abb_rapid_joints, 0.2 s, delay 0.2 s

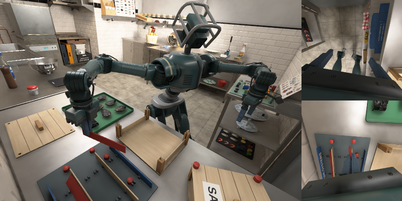R joints 69 118 -67 88 -81 94 120, 189 -671 152, 1 -1 -100, -54 84 -1, 3. L joints 99 19 -86 89 -82 97 -109, 463 36 153, 0 0 -100, 0 -100 0, 110. Torso joints 382. Base. Camera 636 -716 543, -69 52 -51, 56 82 8
T_ROB_R: MoveAbsJ [69.3,117.9,-66.7,87.5,-80.8,94.5,119.6], vmax, fine, tool0;
T_ROB_R: g_MoveTo 2.7;
T_ROB_L: MoveAbsJ [98.6,18.9,-86.1,88.9,-81.9,96.8,-109.2], vmax, fine, tool0;
T_ROB_L: g_MoveTo 110.0;
Set_torso [381.6];
Set_base [0.0,0.0,0.0];

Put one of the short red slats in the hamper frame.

T_ROB_R: MoveAbsJ [75.1,127.2,-70.1,105.3,-79.4,94.6,97.7], vmax, fine, tool0;
T_ROB_R: g_MoveTo 0.0;
T_ROB_L: MoveAbsJ [98.5,19.0,-86.2,89.0,-82.1,96.6,-109.1], vmax, fine, tool0;
Set_torso [383.5];
Set_base [0.1,0.0,0.0];
